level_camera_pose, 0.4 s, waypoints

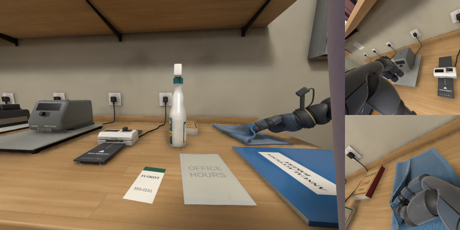R 301 113 406, -93 36 -6, 7 35 93, 0, tips 16 38 103, 26 49 107, 7 49 107. L -196 -206 177, 0 100 0, 64 0 -76, 83, tips 17 11 104, 26 -92 107, 7 -92 107. Head -40 9. Camera 163, 0 15 99, 100 0 0
R575528351407536494507535593000t500500500i500500500m500500500 L451448294500600500564500424083t500500500i500500500m500500500 E500500

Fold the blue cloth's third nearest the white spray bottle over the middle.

R575528351407536493507535593015t501484503i500509500m500510500 E499500
